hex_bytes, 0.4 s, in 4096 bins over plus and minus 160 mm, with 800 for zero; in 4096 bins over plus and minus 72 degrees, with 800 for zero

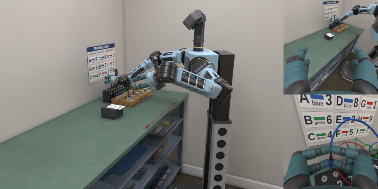R -283 489 2131, -70 5 71, 71 1 70, 0, tips 19 -5 107, 19 6 107, -19 11 107, -19 -10 108. L 32 293 1182, -30 40 86, 94 0 33, 112, tips 19 66 131, 19 -66 131, -19 -66 131, -19 66 131. Base. Camera 685, 0 28 96, 100 0 0

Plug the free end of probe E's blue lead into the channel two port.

671822841800800800FFF800800800800800800800800800800800800800800800800800800000800800800800800800800800800800800800800800800
